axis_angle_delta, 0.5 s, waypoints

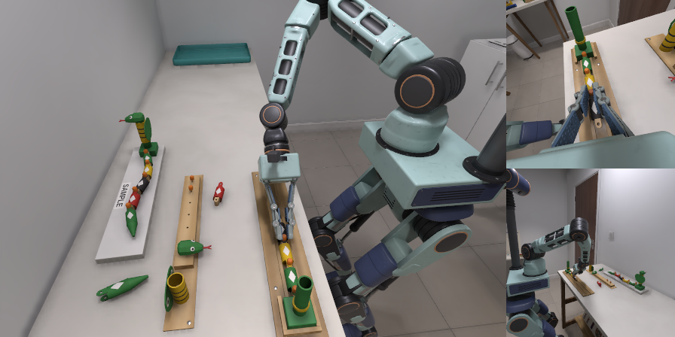R 370 151 61, 0 75 -66, 100 0 1, 12. Base. Camera 478 553 589, -7 -77 -63, -100 10 -1

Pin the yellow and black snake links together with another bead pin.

position: 0.0 0.0 -0.3; rotation: -0.95 -0.09 -0.31 0.1; gripper: 2.8
base: 0.0 0.0 0.0
